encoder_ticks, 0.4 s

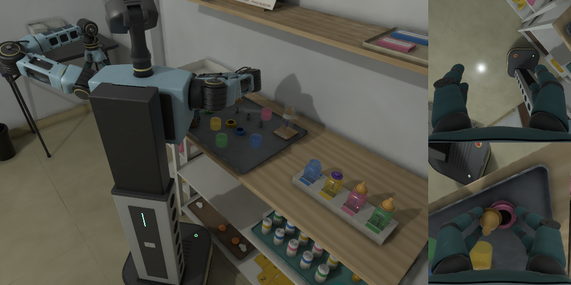R joints 79 30 -101 105 76 -77 50, 408 -66 40, 0 0 -100, 89 46 0, 50, tips 18 -34 131, 19 31 131, -19 31 131, -19 -34 131. L joints 21 107 -2 129 -65 95 -54, 329 342 289, 0 0 -100, 0 -100 0, 112, tips 19 66 131, 19 -66 131, -19 -66 131, -19 66 131. Torso joints 721. Base. Camera -808 -388 893, 77 13 -62, 17 -99 0
2944,2389,904,3243,2911,1171,2617,50,18,-34,131,19,31,131,-19,31,131,-19,-34,131,2290,3264,2021,3511,1304,3128,1435,112,19,66,131,19,-66,131,-19,-66,131,-19,66,131,721,0,0,2048

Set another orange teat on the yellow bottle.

2969,2390,901,3253,2934,1166,2620,56,18,-36,131,19,36,131,-19,36,131,-19,-36,131,2290,3263,2021,3511,1303,3128,1435,112,19,66,131,19,-66,131,-19,-66,131,-19,66,131,721,0,0,2048
